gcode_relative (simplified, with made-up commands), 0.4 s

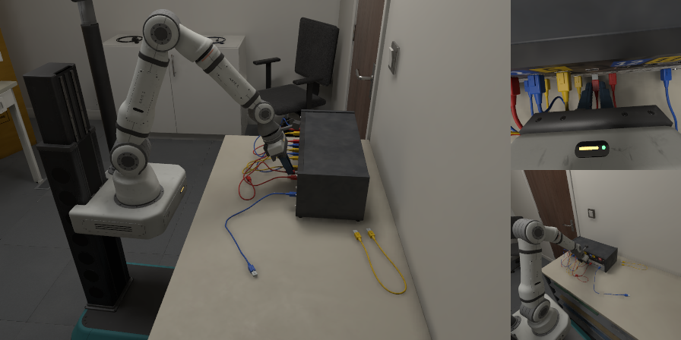R 561 102 57, 42 1 -91, 3 -100 0, 12. Base. Camera 629 -1067 745, -13 85 -51, 99 15 -1

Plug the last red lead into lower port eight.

G91 G1 X8.1 Y0.4 Z0.2 A-0.1 B-0.4 C-0.1 S0.0
